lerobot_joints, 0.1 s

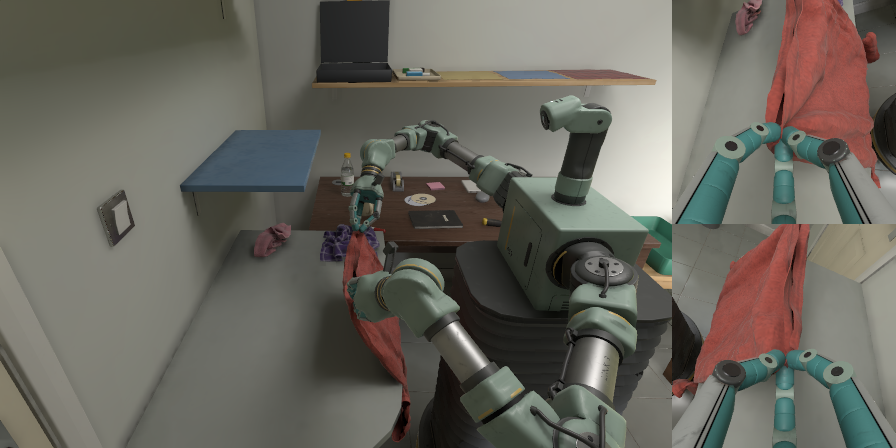R joints 113 58 -104 113 -68 52 -135, 486 -131 1021, 20 73 -65, 96 -27 -1, 2, tips 0 -7 148, 7 7 148, -7 5 148. L joints 77 62 -55 118 -99 76 -120, 487 175 1021, 34 -68 -65, -90 -44 0, 0, tips 0 5 148, 10 -6 149, -6 -3 149. Torso joints 265. Base. Camera 496 806 1543, 5 -88 -48, -100 -5 -2
{"right_j1.pos": 113.0, "right_j2.pos": 57.7, "right_j3.pos": -104.5, "right_j4.pos": 112.6, "right_j5.pos": -67.7, "right_j6.pos": 52.4, "right_j7.pos": -134.6, "right_grip.pos": 1, "right_thumb_x.pos": 0.0, "right_thumb_y.pos": -7.4, "right_thumb_z.pos": 147.5, "right_index_x.pos": 7.2, "right_index_y.pos": 6.5, "right_index_z.pos": 147.7, "right_middle_x.pos": -7.4, "right_middle_y.pos": 5.4, "right_middle_z.pos": 147.9, "left_j1.pos": 77.0, "left_j2.pos": 61.8, "left_j3.pos": -55.3, "left_j4.pos": 117.6, "left_j5.pos": -98.5, "left_j6.pos": 75.8, "left_j7.pos": -120.2, "left_grip.pos": 0, "left_thumb_x.pos": 0.0, "left_thumb_y.pos": 5.0, "left_thumb_z.pos": 148.0, "left_index_x.pos": 10.2, "left_index_y.pos": -5.7, "left_index_z.pos": 149.3, "left_middle_x.pos": -5.6, "left_middle_y.pos": -3.4, "left_middle_z.pos": 149.3, "t1.pos": 265.4, "forward.pos": 0.0, "left.pos": 0.0, "turn_left.pos": 0.0}

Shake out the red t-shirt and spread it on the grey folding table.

{"right_j1.pos": 112.2, "right_j2.pos": 55.4, "right_j3.pos": -106.9, "right_j4.pos": 110.3, "right_j5.pos": -69.5, "right_j6.pos": 49.3, "right_j7.pos": -132.2, "right_grip.pos": 24, "right_thumb_x.pos": 0.0, "right_thumb_y.pos": 19.5, "right_thumb_z.pos": 129.3, "right_index_x.pos": -24.0, "right_index_y.pos": -14.2, "right_index_z.pos": 119.8, "right_middle_x.pos": 23.8, "right_middle_y.pos": -13.4, "right_middle_z.pos": 119.8, "left_j1.pos": 76.4, "left_j2.pos": 59.8, "left_j3.pos": -57.2, "left_j4.pos": 114.1, "left_j5.pos": -100.6, "left_j6.pos": 75.5, "left_j7.pos": -121.6, "left_grip.pos": 29, "left_thumb_x.pos": 0.0, "left_thumb_y.pos": -23.1, "left_thumb_z.pos": 129.2, "left_index_x.pos": -26.4, "left_index_y.pos": 14.6, "left_index_z.pos": 119.4, "left_middle_x.pos": 29.2, "left_middle_y.pos": 16.9, "left_middle_z.pos": 117.4, "t1.pos": 265.5, "forward.pos": 0.0, "left.pos": 0.2, "turn_left.pos": 0.0}
